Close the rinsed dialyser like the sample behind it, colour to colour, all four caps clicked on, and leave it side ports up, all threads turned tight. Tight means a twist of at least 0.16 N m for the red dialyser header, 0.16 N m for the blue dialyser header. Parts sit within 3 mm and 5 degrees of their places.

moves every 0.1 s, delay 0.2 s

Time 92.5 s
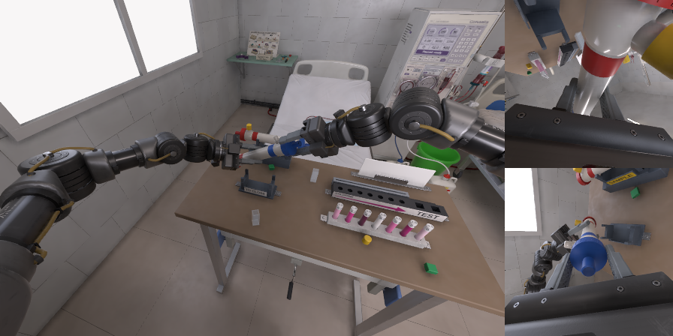C541 R525586370430557543560579491055e622555303 L508605384594527522499440580037e396576325

R500500500464530524500 L500499500507496496500
R500499500465530523500 L499498500507496496500
R500500500464531523500e497508502 L500499499506496496500
R500499500464530523500 L500498500506496496500
R500500500464530523500 L500498500506496496500
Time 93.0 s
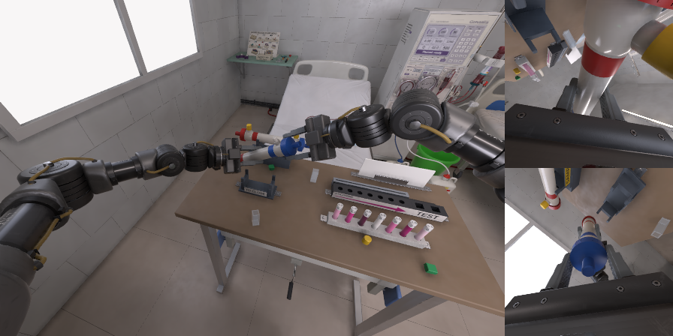C541 R525586370430557543508567426055e621560303 L508605385593518531489432573037e394581323

R500500500464530523500 L499498500506496496500
R500500500464530523500 L499498500506496496500
R500500500464530523500 L499498500507495496500
R500500499464530523500e497507501 L500498500506495496500
R500500499464530523500 L500498500506496496500
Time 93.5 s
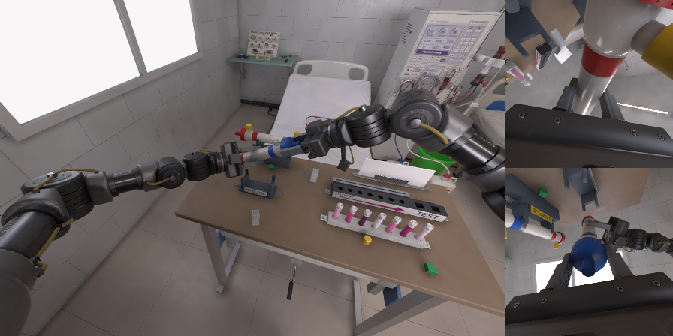C541 R525586370431557544445498416055e619565304 L508605385591509541478426564037e394586321

R500500499464530523500 L500498500506496496500
R500500500465528522500 L499499500506495496500
R500499500474521517500 L499498501505496497500
R499500500484513510500 L500498500503497498500
R499500499493506505500
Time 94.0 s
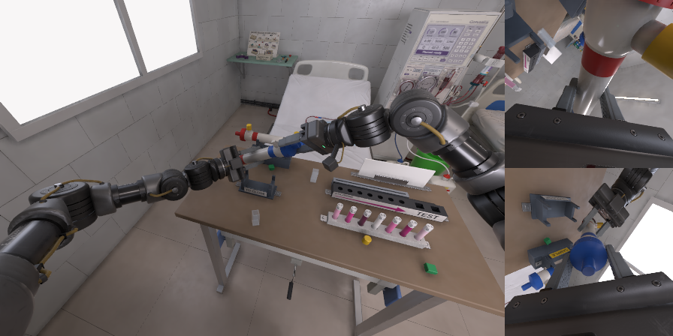C541 R525586370431558544429433477056e617570305 L508604385588498548469422554037e394593318

hold
hold
hold
R500500500499501501510
hold
hold
